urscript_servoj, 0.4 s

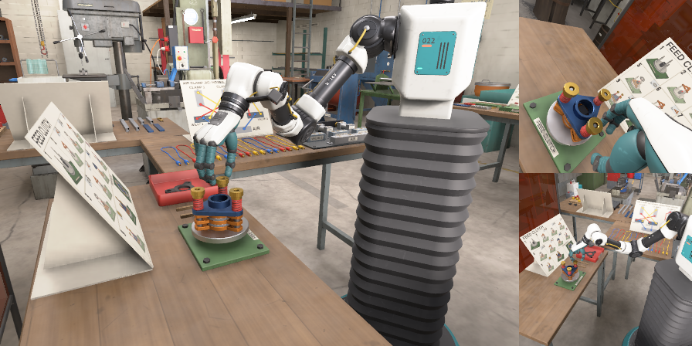R joints 21 31 103 21 -86 19, 521 -408 126, 0 0 -100, 97 -25 0, 39, tips 15 22 124, 25 78 126, 7 73 126, -10 40 66, -22 40 59. Torso joints 397. Base. Camera 1135 -45 373, -87 -38 -33, -40 92 1
servoj([0.3712, 0.5463, 1.7931, 0.3696, -1.5069, 0.3281])
rq_move(152)
set_thumb([0.015, 0.022, 0.124])
set_index([0.025, 0.078, 0.126])
set_middle([0.007, 0.073, 0.126])
set_ring([-0.010, 0.040, 0.066])
set_little([-0.022, 0.040, 0.059])
set_torso([0.397])
set_base([0.000, 0.000, 0.0000])

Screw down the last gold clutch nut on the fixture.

servoj([0.4545, 0.4263, 1.7225, 0.2592, -1.5314, 0.2761])
rq_move(162)
set_thumb([0.015, 0.021, 0.124])
set_index([0.023, 0.071, 0.125])
set_middle([0.006, 0.071, 0.125])
set_little([-0.021, 0.039, 0.058])
set_base([-0.001, -0.001, -0.0014])
